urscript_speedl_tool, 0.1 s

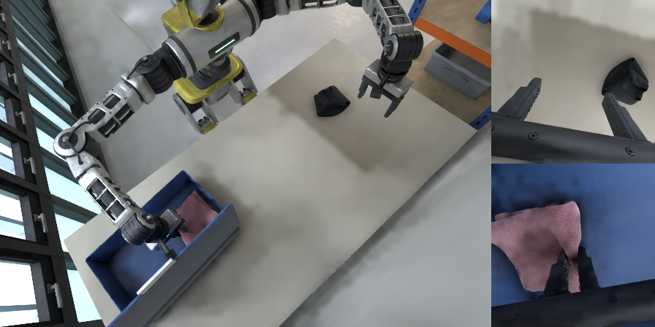R -295 849 177, 17 97 17, -67 24 -70, 13. L 307 702 506, -1 100 0, -64 -1 77, 85. Base. Camera 883, -10 90 42, 99 11 0

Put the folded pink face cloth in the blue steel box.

speedl(in_tool([0.000, 0.080, -0.018, 0.08, -0.01, 0.00]), a=5) # right
rq_move(201) # right
speedl(in_tool([0.000, 0.000, 0.000, 0.00, 0.00, 0.00]), a=5) # left
rq_move(57) # left
set_base([0.000, 0.000, 0.00])
